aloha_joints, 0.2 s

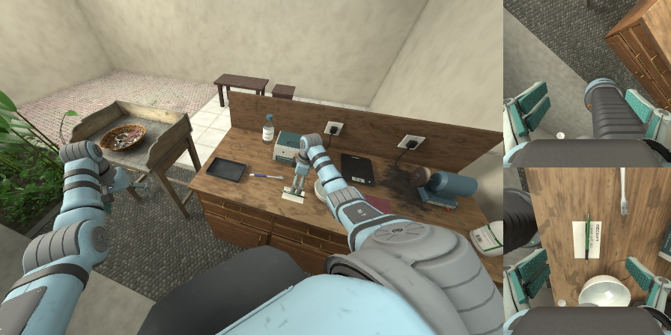R joints 30 33 69 29 -102 -56, 418 -431 110, 0 0 -100, 70 -71 0, 120. L joints 63 0 41 0 -104 0, 552 212 206, 0 0 -100, 0 -100 0, 120. Torso joints 448. Camera 91 -35 727, 60 -29 -74, -44 -90 0
[1.094, 0.000, 0.715, 0.000, -1.810, 0.001, 1.00, 0.515, 0.572, 1.211, 0.501, -1.774, -0.977, 1.00, 0.448]

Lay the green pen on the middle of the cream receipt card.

done
